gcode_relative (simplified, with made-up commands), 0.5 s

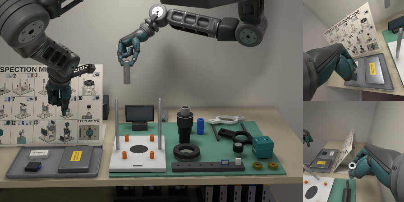R 445 -141 266, -23 44 -87, 89 45 0, 10, tips 15 29 124, 16 63 126, 6 44 63, -10 42 56. L 375 231 199, 0 0 -100, -90 43 0, 0, tips 21 -44 80, 17 -48 125, 6 -43 75, -10 -40 66. Base. Camera -635 1030 701, 59 -72 -35, -77 -63 -1

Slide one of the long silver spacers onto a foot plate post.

T1 G91 G1 X-54.8 Y83.3 Z38.1 A0.1 B-0.2 C5.6 S0.0
